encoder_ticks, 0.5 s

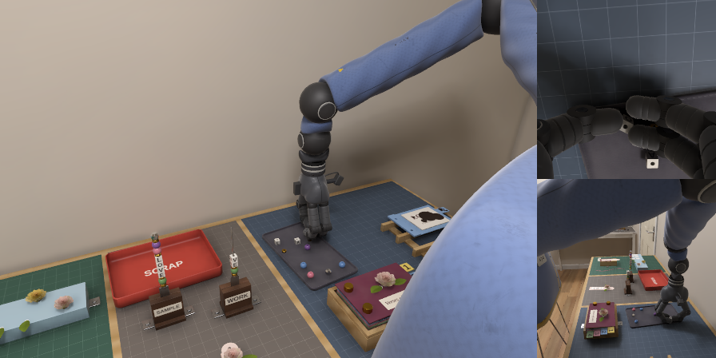R joints 117 33 -127 117 -61 11 0, 676 -173 10, -1 0 -100, -98 19 1, 3, tips 0 -15 159, 15 9 159, -15 13 161. Torso joints 598. Camera -28 330 609, 78 -42 -46, -48 -88 -1
3383,2424,599,3381,1351,2172,2053,3,0,-15,159,15,9,159,-15,13,161,598

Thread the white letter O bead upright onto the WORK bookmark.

3398,2427,608,3384,1340,2188,2054,0,0,-11,157,15,9,159,-15,8,158,598
